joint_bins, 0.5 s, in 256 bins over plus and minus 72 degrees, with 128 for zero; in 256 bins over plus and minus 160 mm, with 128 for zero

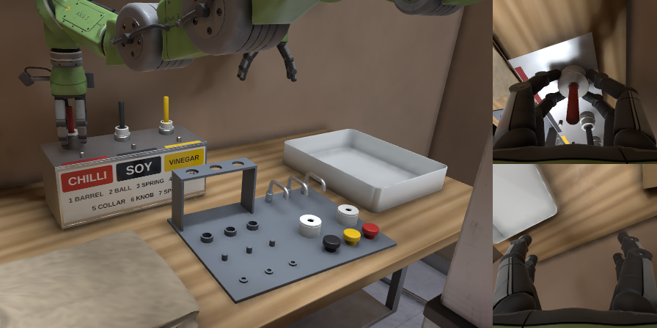R joints 3 71 15 6 144 112 73, 718 -234 257, 0 0 -100, 39 92 0, 126, tips 18 -74 147, 18 74 147, -18 74 147, -18 -74 147. L joints 11 52 8 38 42 -122 -167, 677 313 172, 0 -1 -100, 95 -30 0, 36, tips 21 23 146, 18 -29 147, -18 -20 145, -18 19 145. Torso joints 805. Base. Camera -248 537 501, 74 -55 -39, -57 -82 6

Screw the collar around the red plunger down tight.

128 128 128 128 128 128 128 255 128 128 128 128 128 128 128 128 128 128 128 128 128 128 128 128 128 128 128 88 127 132 129 128 126 128 128 119 129 128 137 130 128 128 128 128
